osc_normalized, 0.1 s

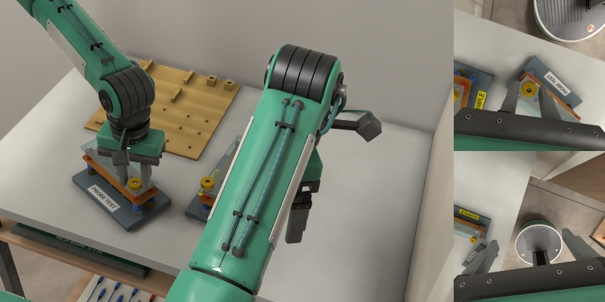R 578 11 301, 0 0 -100, 0 -100 0, 110. L 372 266 103, 0 0 -100, -93 37 0, 33. Base. Camera 384 -531 917, 14 72 -68, 99 -15 5

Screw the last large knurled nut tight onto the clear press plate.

[0.000, 0.000, 0.000, 0.000, 0.000, 0.000, -1.00, -0.003, 0.000, 0.070, 0.000, 0.000, 0.000, 0.41, 0.000, 0.000, 0.000]
